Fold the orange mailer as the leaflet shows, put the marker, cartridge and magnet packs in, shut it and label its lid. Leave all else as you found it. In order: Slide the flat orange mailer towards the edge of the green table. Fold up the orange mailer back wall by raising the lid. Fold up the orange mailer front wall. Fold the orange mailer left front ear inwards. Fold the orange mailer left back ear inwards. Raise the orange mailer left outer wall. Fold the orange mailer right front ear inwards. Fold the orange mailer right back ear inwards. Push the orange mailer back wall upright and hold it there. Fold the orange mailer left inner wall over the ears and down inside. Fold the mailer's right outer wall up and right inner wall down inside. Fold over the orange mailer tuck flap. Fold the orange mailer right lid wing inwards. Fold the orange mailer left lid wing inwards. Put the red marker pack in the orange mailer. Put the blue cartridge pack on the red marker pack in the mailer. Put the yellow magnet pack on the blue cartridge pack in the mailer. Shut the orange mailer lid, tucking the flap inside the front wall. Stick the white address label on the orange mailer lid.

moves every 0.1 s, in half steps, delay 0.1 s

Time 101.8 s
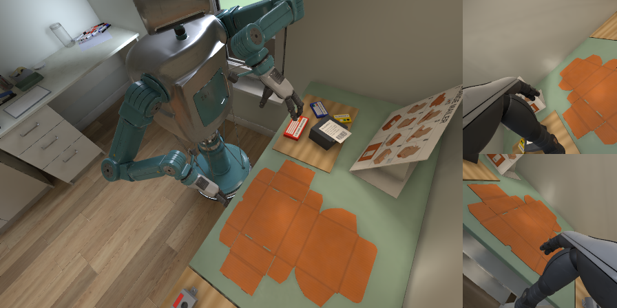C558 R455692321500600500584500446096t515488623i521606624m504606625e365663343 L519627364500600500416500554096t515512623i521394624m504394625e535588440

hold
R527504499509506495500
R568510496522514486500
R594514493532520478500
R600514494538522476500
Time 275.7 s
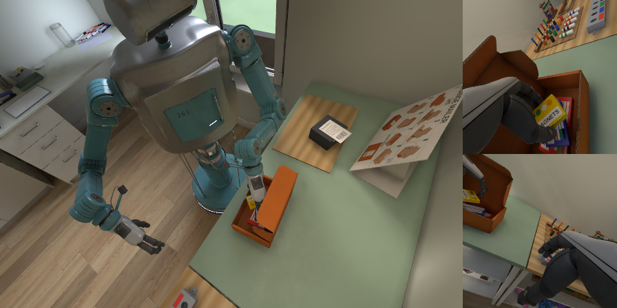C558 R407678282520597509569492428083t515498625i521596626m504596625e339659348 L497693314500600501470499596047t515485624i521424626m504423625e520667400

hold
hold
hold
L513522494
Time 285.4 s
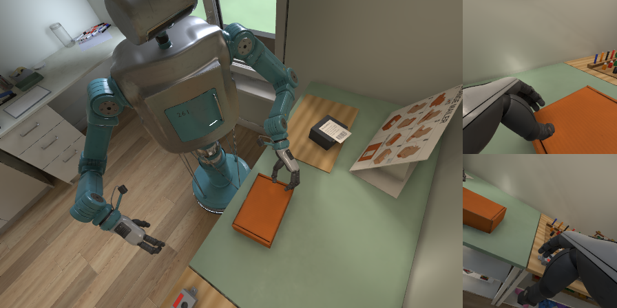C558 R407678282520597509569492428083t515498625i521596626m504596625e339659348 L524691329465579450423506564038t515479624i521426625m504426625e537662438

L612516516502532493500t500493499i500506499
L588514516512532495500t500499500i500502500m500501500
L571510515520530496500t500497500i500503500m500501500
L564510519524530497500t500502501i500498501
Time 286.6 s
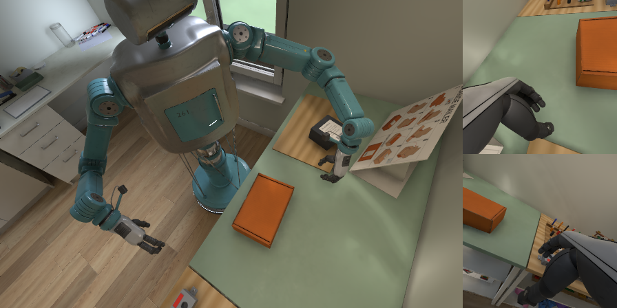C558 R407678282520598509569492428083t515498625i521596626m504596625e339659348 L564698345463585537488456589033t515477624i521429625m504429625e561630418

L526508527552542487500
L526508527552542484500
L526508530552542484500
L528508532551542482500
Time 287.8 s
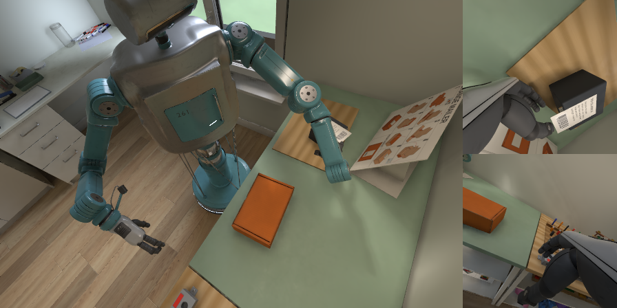C558 R407678282520597509569492428083t515498625i521596626m504596625e339659348 L587700371552503585502400503033t515477624i521429625m504429625e543636383

hold
hold
hold
L506500519
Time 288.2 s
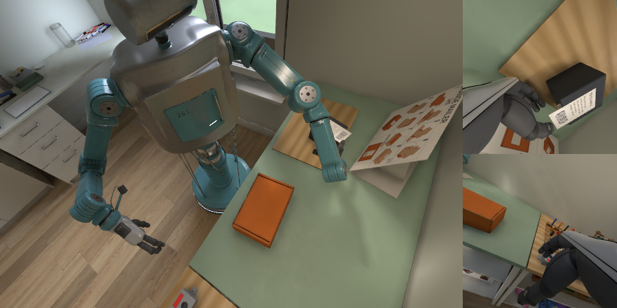C558 R407678282520597509569492428083t515498625i521596626m504596625e339659348 L588700372555500584500400500033t515477624i521429625m504429625e544637384

L513500534498502501500
L521500543
L523500538e528486529
L521500530
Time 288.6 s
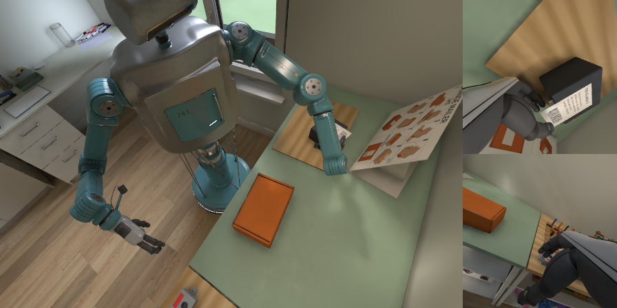C558 R407678282520597509569492428083t515498625i521596626m504596625e339659348 L591700378556501583500400501033t515477624i521429625m504429625e549636391

L514500519
L508500512501500502500
hold
hold
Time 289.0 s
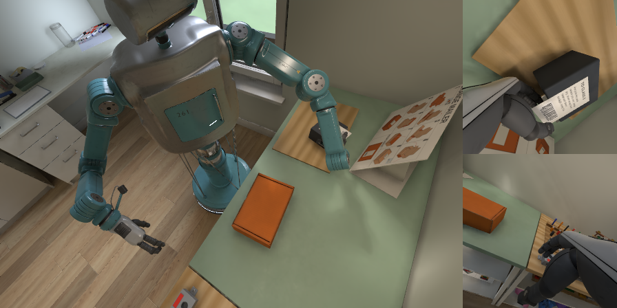C558 R407678282520597509569492428083t515498625i521596626m504596625e339659348 L594700382556501583501400500033t515477624i521429625m504429625e552634394

hold
hold
Le497514508
Le496522514
Le496522514
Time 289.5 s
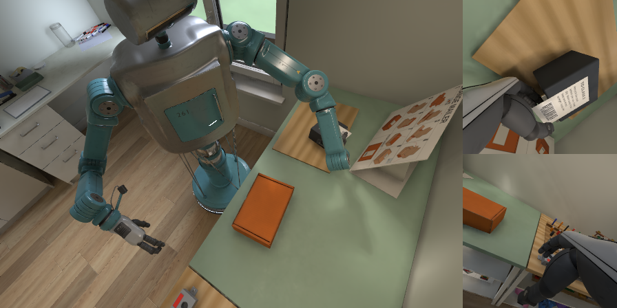C558 R407678282520597509569492428083t515498625i521596626m504596625e339659348 L594700382556501583501400500033t515477624i521429625m504429625e551635395

Le494520511
Le492522509
hold
hold
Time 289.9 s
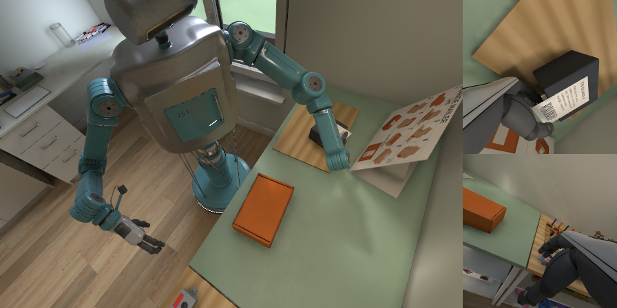C558 R407678282520597509569492428083t515498625i521596626m504596625e339659348 L594700382555501583501400500033t515477624i521429625m504429625e550639397

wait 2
Rt500505499i500497499m500494500 Lt500496500i500505500m500504500
Rt500510499i500491499m500488500
Rt500511500i500490500m500488500 Lt500496500i500505500m500504500
Rt500513500i500488500m500488500 Lt500496500i500505500m500504500
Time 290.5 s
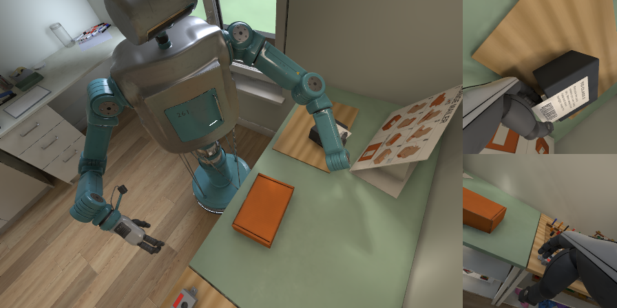C558 R407678282520597509569492428073t515503624i521591625m504591625e339659348 L594700382556501583501400500027t515475624i521433626m504431625e550640397

Rt500513500i500487500m500488500 Li500505500m500504500
Rt500511500i500489500m500488500 Lt500497500i500506500m500504500
Rt500509500i500488500m500488500 Lt500496500i500506500m500504500
Rt500509500i500488500m500488500 Li500506500m500504500
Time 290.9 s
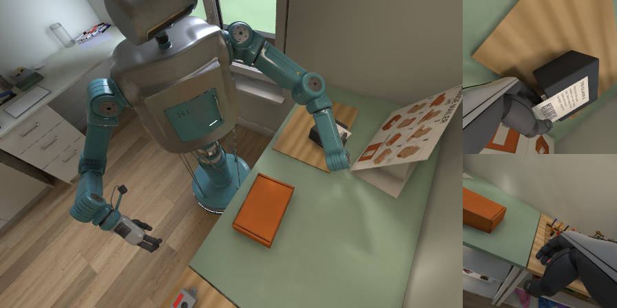C558 R407678282520597509569492428043t516517624i521576625m504575625e339659348 L594700382556501583501400500019t515471624i521439626m504436625e550640397

Rt500509500i500488500m500488500 Lt500496500i500506500m500505500
Rt500510500i500494500m500495500 Lt500496500i500506500m500505500
Rt500509500i500494500m500495500 Lt500496500i500506499m500505500
Rt500501499i500497499m500498499 Lt500496500m500505500
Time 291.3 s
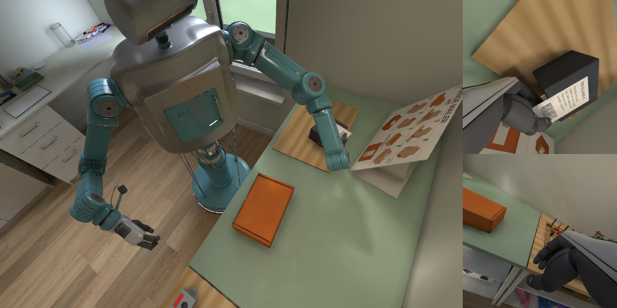C558 R407678282520597509569492428020t516528624i521563626m504562625e339659348 L594700382556501583501400500008t515467624i521446626m504441625e550640397

Rt500504498i500493498m500496499 Lt500496500i500502500m500505500
Rt499502500i501499500m500499500 Lt500496500m500505500
Rt500503500i500499500 Lt500499500i500501500m500500499
Rt500505500i500498500m500499500 Lt500496498i499504498m500500499
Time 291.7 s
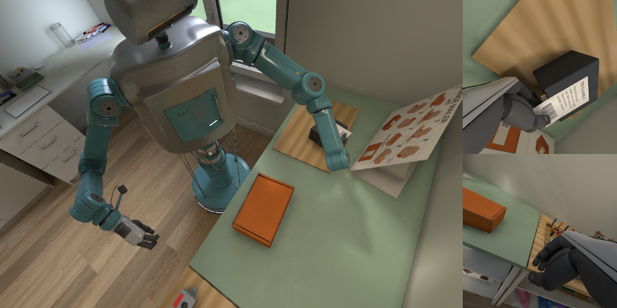C558 R407678282520597509569492428010t515533623i521558624m504559625e339659348 L594700382556501583501400500000t516463624i521448626m504447625e550640397

Rt500500501i500501500m500501500 Lt500492497i499507497m500500499
Rt500500501i500500501m500499500 Lt501491497
Ri500502501m500501501 L500498500i499507497m500502499
L500492500500500497500
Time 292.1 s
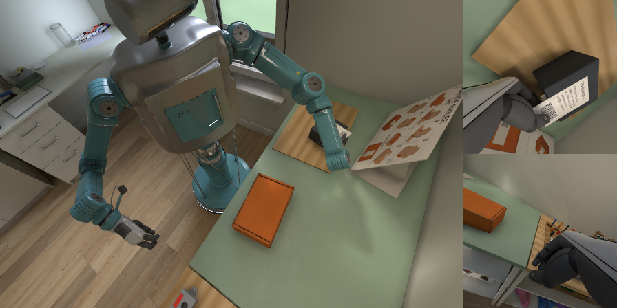C558 R407678282520597509569492428009t515535624i521559625m504559625e339659348 L594700382556501583501400500000t515461624i521449625m504448624e550640397

Rm500501500 L500488500i499508497
L499488498
L498480501497500497500
L494466505489500491500
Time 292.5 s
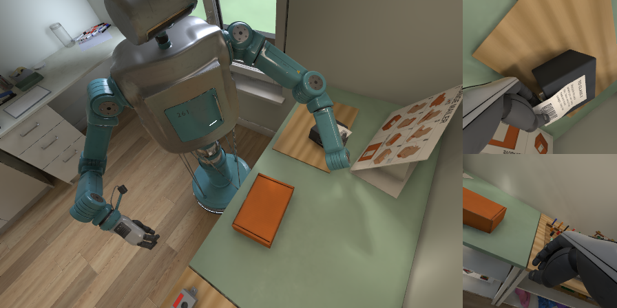C558 R407678282520597509569492428010t515534625i521559626m504560625e339659348 L594698382556500583500400500000t515461624i521450625m504448624e551639399

R527502500500494500500 L491450511484500488500
R575506504498482501500 L486440517481500484500
R612508504498472501500 L488434516483502486500
R623510504498466501500 L486430512484504488500
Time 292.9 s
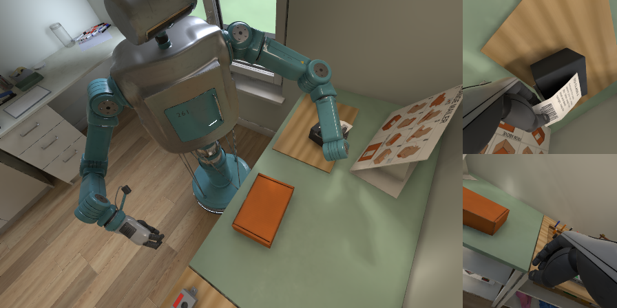C558 R413678283520598510573492432010t515534625i521559626m504560625e342659344 L592689384556504583491401511000t515461624i521450625m504448624e558634409

R623510504498464501500e591512440 L480438499486516496500
R623510507497462503500e599508446 L469456482487538506500
R624508509497460503500e603500448 L459474464489554515500
R623508507497460503500 L451486453490560516500
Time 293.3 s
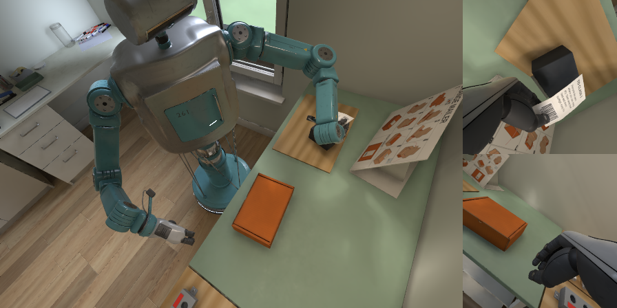C558 R439681284515598513588493454010t515534625i521559626m504560625e360662331 L588677384568512573491403524000t515461624i521450625m504448624e562627419

R623510507497462503500 L447494445493562517500
R623510510495462504500 L447498442496562517500
R624508512495462504500 L447502442499562517500
R622508513495464504500 L448504440500562516500
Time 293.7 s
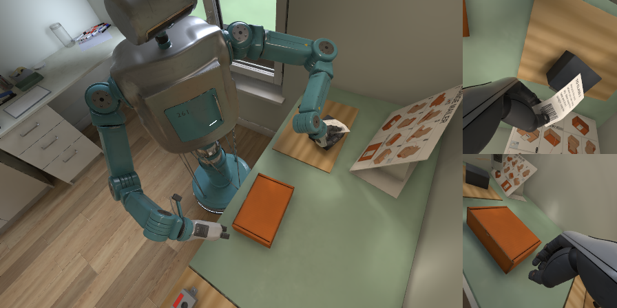C558 R465683286507599515598495481010t515534625i521559626m504560625e383658321 L578675371590525535515405528000t515461624i521450625m504448624e563625423

R621508514495466504500 L448504440499562514500
R619508516494468502500 L448504440501562513500
R612506516494474502500 L450506443502560509500
R599506517496480501500 L454506447501558507500t500492498i500506498m500503499
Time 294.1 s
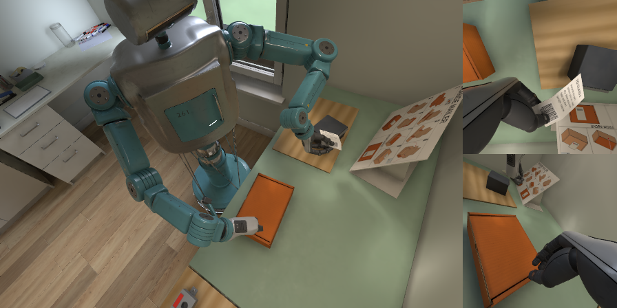C558 R491684288501599513600498507010t515534625i521559626m504560625e409648317 L567676357594534493535408516000t515461624i521450625m504448624e563625422

R581506514496484501500e590422509 L454506450502556506500
R546504508e552444505 L450506448502558506500
R514502498e517480501 L443508444503562503500
L436508442500564500500
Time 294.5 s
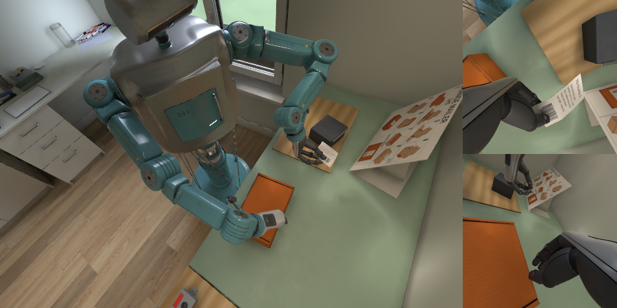C558 R507685291498599510598501520010t515534625i521559626m504560625e427633319 L556678344581539456542409497000t515461624i521450625m504448624e563625420

L432506443499564498500
L426506445496564498500
L416506446493564498500
L406504447489562496500
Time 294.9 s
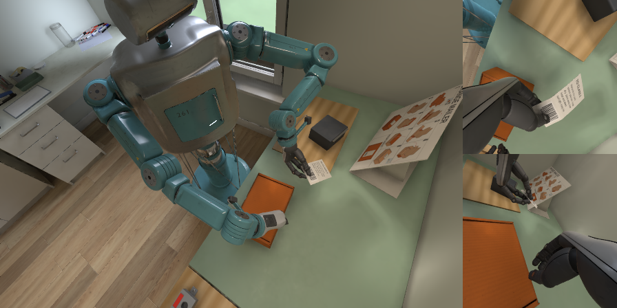C558 R508685291498599510598500519010t515534625i521559626m504560625e427633319 L541679331553538424536409479000t515461624i521450625m504448624e562627416

L399504450486558496500
L392504458483552499500
L392506464480548501500
L397506470477542501500
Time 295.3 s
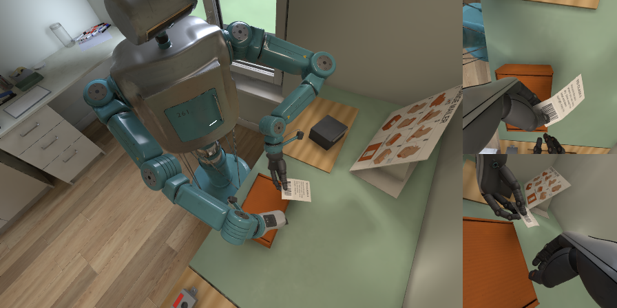C558 R507686291498599510598500519010t515534625i521559626m504560625e427633319 L518680320517529406524406476000t515461624i521450625m504448624e559631409

L408508476479536503500
L419512483478534506500
L437514488481532506500
L466512495487520503500
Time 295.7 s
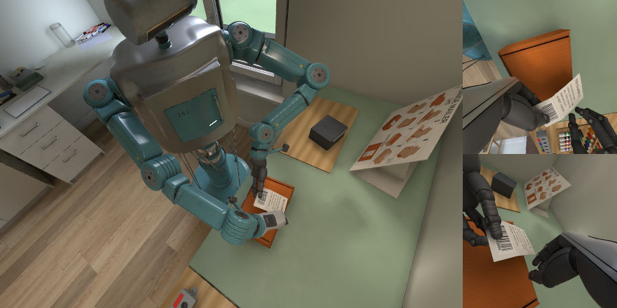C558 R507686291498599510598500519010t515534625i521559626m504560625e427633319 L497681314489513401520403485000t515461624i521450625m504448624e555637405

L489504499
hold
hold
hold
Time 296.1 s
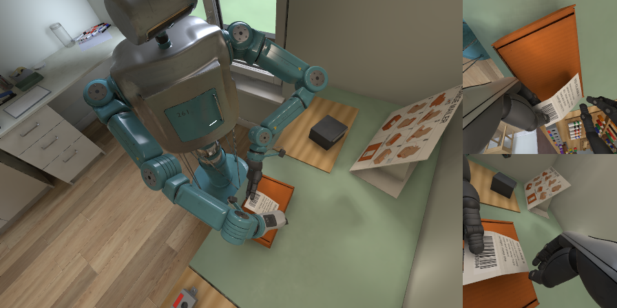C558 R507686291498599510598500519010t515534625i521559626m504560625e427633319 L492682313480507402521403489000t515461624i521450625m504448624e554639405

hold
hold
R500498500 L502500499
hold
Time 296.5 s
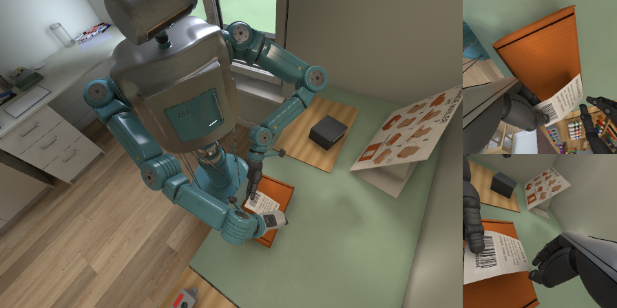C558 R507686291498599510598500519010t515534625i521559626m504560625e427633319 L492682313480507402521403489000t515461624i521450625m504448624e554639405

L502500499
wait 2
L500500500501500502500
L503498497506502510500
L509496495513502518500
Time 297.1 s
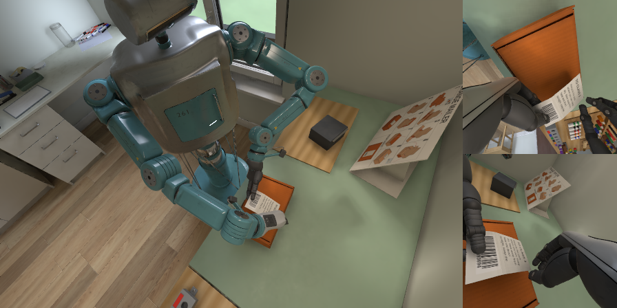C558 R507685291498599510598500519010t515534625i521559626m504560625e427633319 L493682313480508402521403488000t515461624i521450625m504448624e554638405

L510496494515502524500
R498500501 L510498494517500525500
R498504513 L509502495515500524500
R495508525e473524494 L509506495514502519500
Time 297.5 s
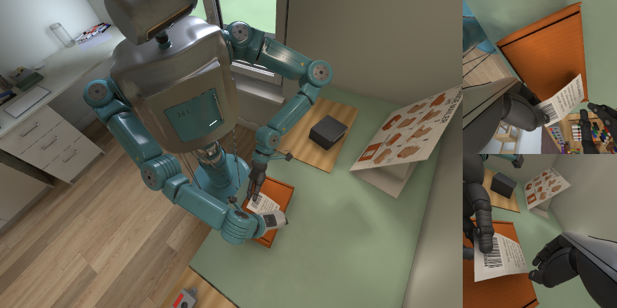C558 R507685291498599510598500519010t515534625i521559626m504560625e427633319 L494682312478514404536409478000t515461624i521450625m504448624e557632404

R492510533e467524489 L506512498508502512500
R492512533e468522491 L500518500
R493514535e478524496 L494522502
R493516532503500500500 L494520502
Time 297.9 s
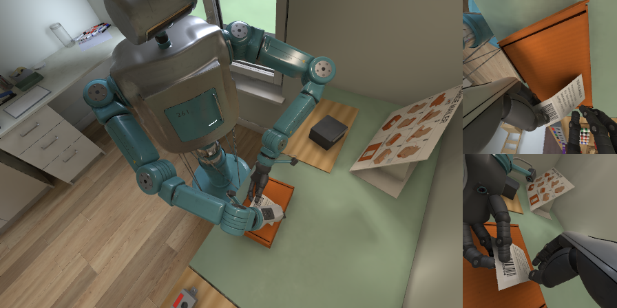C558 R506687297498600510598500519010t515534625i521559626m504560625e421638317 L495684312476518405544414473000t515461624i521450625m504448624e558629403

R495518525 L494520502
R496526520 L494520505
R498532513 L494520505t501492497m501504498
R498534504 L494518502
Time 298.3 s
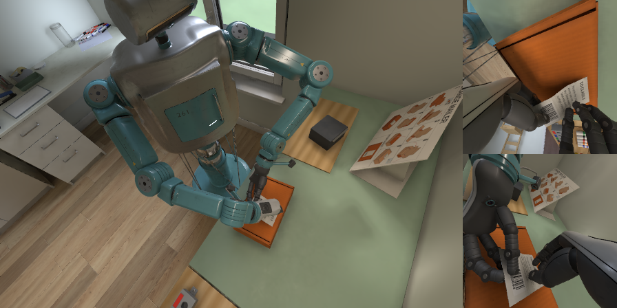C558 R505691303498599511598500519010t515534625i521559626m504560625e418643318 L494689312475518405544414473000t515461624i521450625m504448624e556632403

R500526500 L496512501
R500520500
R500516500t500499500
R500516500
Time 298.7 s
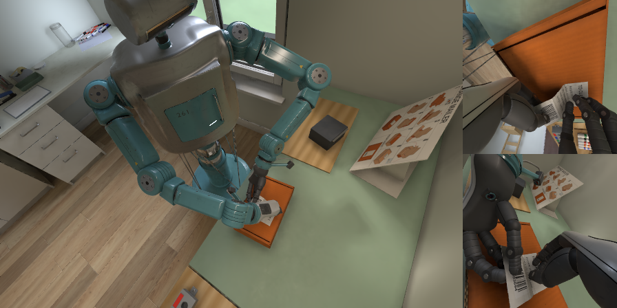C558 R505697303498599511598500519009t515535624i521559626m504560625e418645320 L493691313475518405544414473000t515461624i521450625m505449624e556634403

R498512501
Rt501497500
hold
Rt501496501m500502502
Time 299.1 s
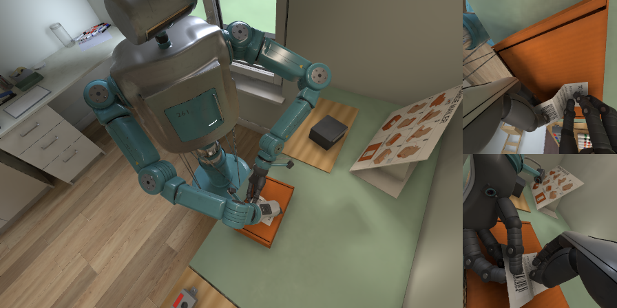C558 R505698303499599510598499519008t514536624i521559626m504558624e419645320 L493691313475518405544414473000t515461624i521450625m505449624e556634403

hold
Lt501496499i500503499m500502499
Lt499500500i500501500m500501500
Rt502496501m499503503 Lt500501500i500499500m500499500
Rm499504503 Lt500501500i500498500m500498500
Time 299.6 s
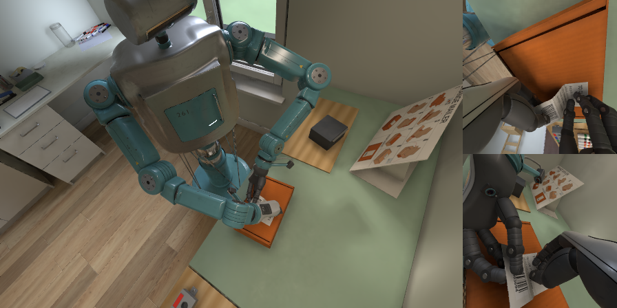C558 R506698303499599510598499519008t514535624i521559626m504558624e419645321 L493691313475518405544414473000t515462624i522450625m505448624e556634403

Rt502495501 Lt500502500i500493502m500497500
Rm500505503 Lt500502499i500495500m500496500
Lt500508500i501485500m500491501
Rm500506503 Lt500506500i500484499m500491501
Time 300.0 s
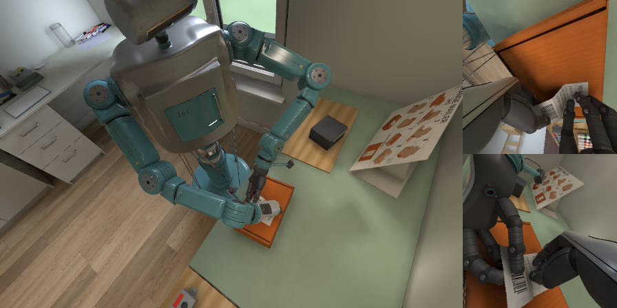C558 R506698304499599510598499519009t515535624i521559626m504558625e419645321 L493691313475518405544414473003t515465624i521447626m505445624e556634403

Rt502495502 Li500483498m499493500
Rm500506503 Li499495499m499495500
Rm500507503 L498498504i500502500m499497500
L495494512i500505501
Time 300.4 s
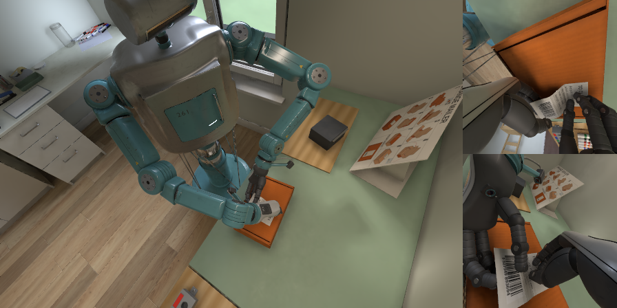C558 R506698303499599510598499519009t515535624i521559626m504558625e419645320 L493691313475518405544414473021t515470624i521432624m504435625e556634403

L493494519
Rm499507503 L491494523m500502500
Rm499508503 L490496525i499503500
Rt499498500 L487498525i499504499
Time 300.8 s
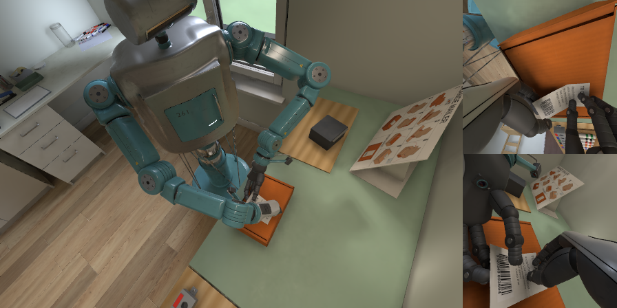C558 R505698304498599511598499519012t518531626i521559626m504558624e418645320 L492690316476518405543414473021t515470624i522434626m504435625e556635405

Rm499509504 L487488530501496504500i500502500
Rt498500499 L486474539504492510500
Rt497500499 L489470542508482522500i500499500
Rt498502499m500509504 L497480537513470536500
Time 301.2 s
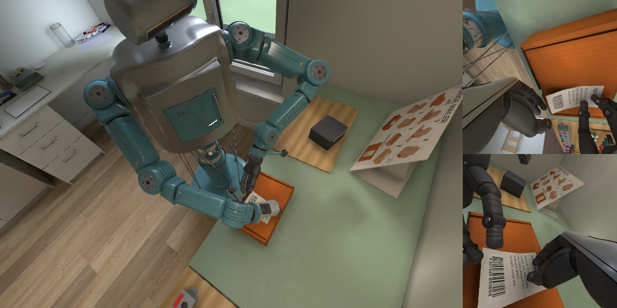C558 R505698304499599511598499519013t516531625i521559626m504558624e418645320 L489686324479518404549417473019t515470624i521437626m504436625e557637411

Rt499502500m500510504 L505492533517462547500
Rt500502500 L511500531516458549500
Rt500502500 L516506528515458548500
Rm499510505 L519508528514458549500
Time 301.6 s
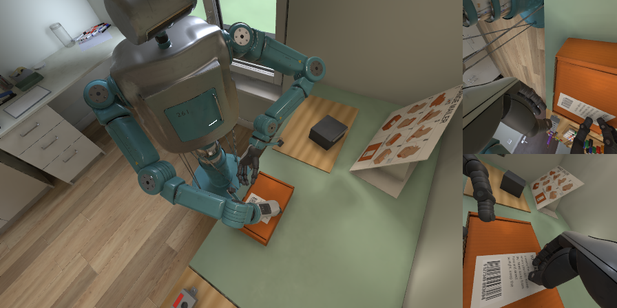C558 R505698304499599511598499519011t515533625i521559626m504559624e418645320 L491685331499526403579441483019t515470624i521436625m504436625e556641422

Rm499510505 L522508528514456549500
Rm499511505 L525508529515456548500
L528506526515456548500
L531506526514456546500
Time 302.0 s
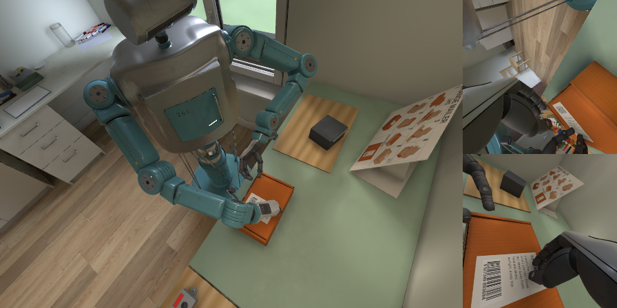C558 R505698304499599511598499519010t515534625i521559626m504559625e418645320 L496687337517539410596473507019t515470624i521436625m504436625e553646436

L532506528514454546500
L534504526515454545500
Rm499512505 L538502525517454547500
L541500526518454545500
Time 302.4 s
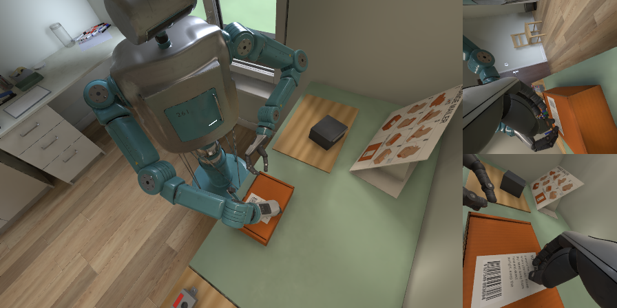C558 R505698304499599511598499519010t515534625i521559626m504559625e418645320 L504688344529557423593503537019t515470624i521436625m504436625e547649449

L544498526517454544500
L546494526517454544500
L550492528520454544500
Rm499513505 L552488529520454544500
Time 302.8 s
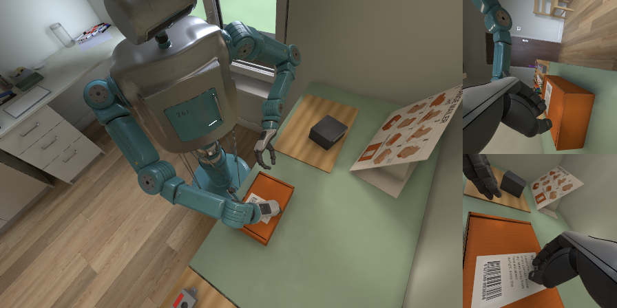C558 R505698304499599511598499519010t515534625i521559626m504559625e418645320 L513688350530576442570523567019t515470624i521436625m504436625e542649459

L557486532521456545500e493480535
Rm500513505 L560482535521456545500e502468533
L562478541521458545500e512452532
L563474546522458547500e517438535
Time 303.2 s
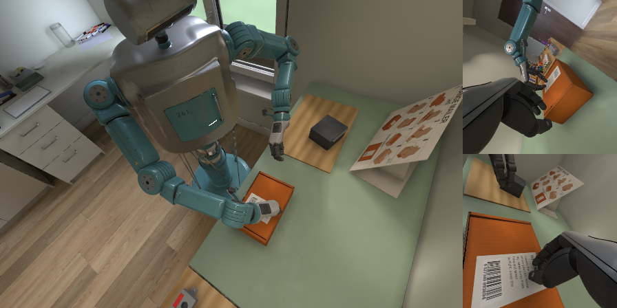C558 R505698304499599510598499519010t515534625i521559626m504559625e418645320 L524685359517591463536529589019t515470624i521436625m504436625e541644467

Rm499513505 L564468556522460547500e511428540
L563462567521460545500e492432552
Rm499514505 L547468557516470537500
L523484530
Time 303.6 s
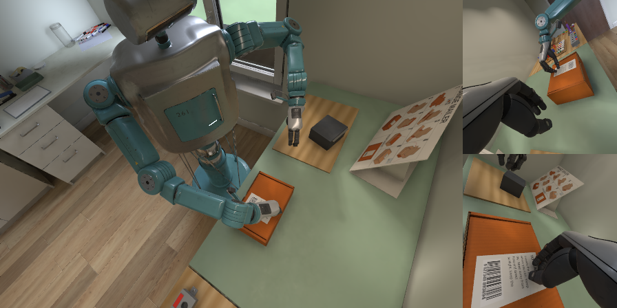C558 R505698304499599510598499519010t515534625i521559626m504559625e418645320 L536678372493598479500521598019t515470624i521436625m504436625e542630476

L508498506503496503500
hold
L503500497
hold
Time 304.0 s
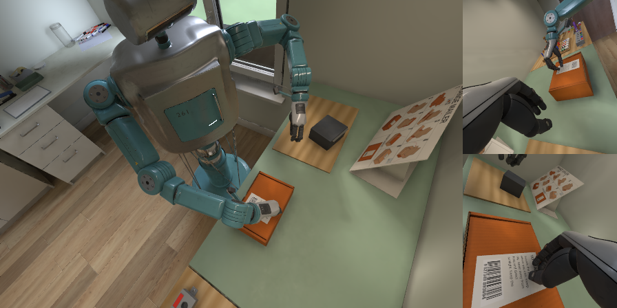C558 R505698304499599510598499519010t515534625i521559626m504559625e418645320 L537677374489598481495519598019t515470624i521436625m504436625e541627479

R500504497
R500498497 L502502499
R500492500
R497486503
R487478509500506500500
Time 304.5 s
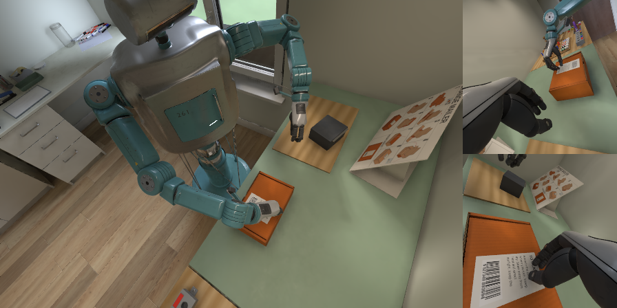C558 R505696303498599511598500519015t515534625i521559626m504569629e418645320 L538677374490598481495519598019t515470624i521436625m504436625e541628479

R475472519500510500500m500491497
R463480527500508500500m501488496
R460494530500504500500m501489496
R464512526
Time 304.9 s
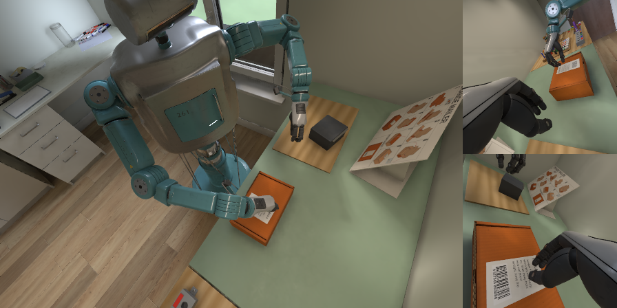C558 R500692307499599510599500514013t515534625i521559626m504565627e410648318 L537677374490598481496519598019t515470624i521436625m504436625e541628479

R472526519m500498499
R484526509
R494522502
R500520500
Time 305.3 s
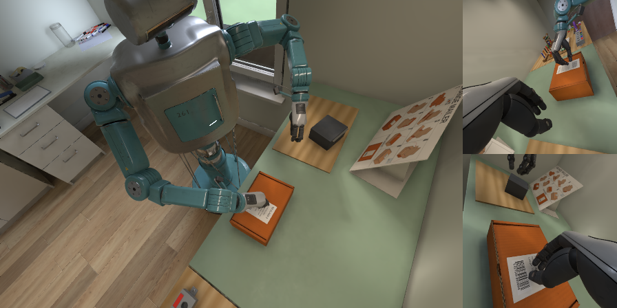C558 R494696311499599510599500513011t515534625i521559626m504560625e403653319 L537677374490598481496519598019t515470624i521436625m504436625e541628479

R501518502
R500510500
hold
R497500500
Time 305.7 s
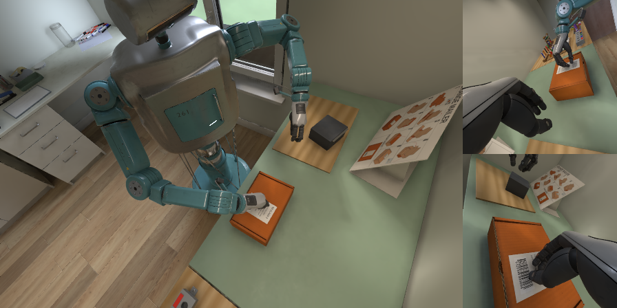C558 R495698311499599510599499514010t515534625i521559626m504559624e403654320 L538677374490598481496519598019t515470624i521436625m504436625e541628479

R497492500
R499486498m500501501
R500480500
R494474505
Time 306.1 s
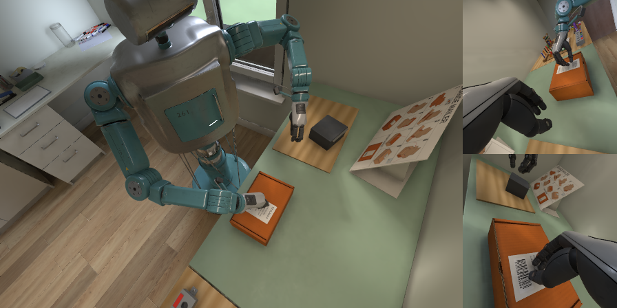C558 R494696311499599510599500513011t515534625i521559626m504560625e403653320 L538677374490598481496519598019t515470624i521436625m504436625e541628479

R485472510
R475480517
R467494523
R469514519e466510500
